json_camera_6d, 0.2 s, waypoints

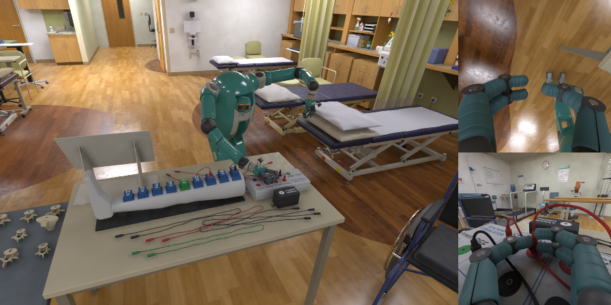R 261 143 1447, 74 34 -58, -67 31 -68, 2, tips 0 -11 129, 12 7 130, -12 9 130. L 572 -253 1937, -2 87 49, -74 32 -59, 18, tips 0 18 129, 12 -17 131, -12 -17 131. Base. Camera 912, 2 -87 -49
{"right": {"position": [0.261, 0.143, 1.447], "rotation": [0.048, -0.887, -0.460, -0.666, 0.315, -0.676], "gripper": 0.002, "thumb": [0.000, -0.011, 0.129], "index": [0.012, 0.007, 0.130], "middle": [-0.012, 0.009, 0.130]}, "left": {"position": [0.572, -0.253, 1.937], "rotation": [0.672, 0.371, -0.641, -0.741, 0.316, -0.593], "gripper": 0.018, "thumb": [0.000, 0.018, 0.129], "index": [0.012, -0.017, 0.131], "middle": [-0.012, -0.017, 0.131]}, "base": [0.000, 0.000, 0.000]}

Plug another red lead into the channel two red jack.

{"right": {"position": [0.256, 0.158, 1.460], "rotation": [0.055, -0.884, -0.465, -0.661, 0.317, -0.680], "gripper": 0.000, "thumb": [0.000, 0.005, 0.117], "index": [0.012, -0.007, 0.121], "middle": [-0.012, -0.007, 0.120]}, "left": {"position": [0.572, -0.253, 1.935], "rotation": [0.672, 0.371, -0.641, -0.741, 0.317, -0.593], "gripper": 0.019, "thumb": [0.000, 0.018, 0.129], "index": [0.012, -0.017, 0.131], "middle": [-0.012, -0.017, 0.131]}, "base": [0.000, 0.000, 0.000]}
